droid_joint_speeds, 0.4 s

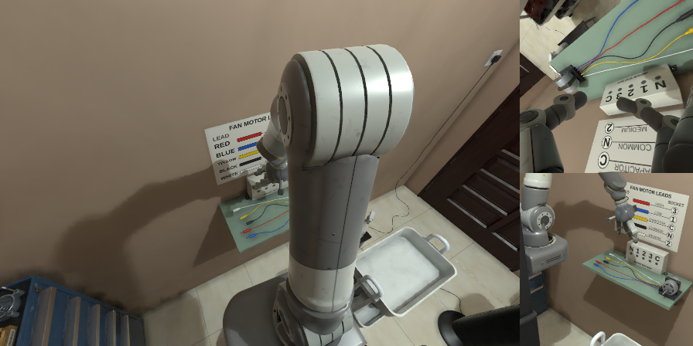R joints -3 9 -15 131 -40 32 -53, 488 -164 216, 20 -33 -92, 51 84 -19, 44, tips 0 -42 168, 30 125 157, 0 25 160, -30 125 157. Torso joints 909. Base. Camera 14 129 858, 64 -24 -73, -35 -94 0

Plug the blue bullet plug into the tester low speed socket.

[0.28, 0.23, -0.01, 0.19, -0.57, -1.28, -0.08, 0.81, 0.000, 0.025, -0.008, 0.000, 0.000, 0.000, 0.000, -0.007, 0.000, 0.000, 0.000, 0.000, 0.000, 0.000, 0.000, 0.000]
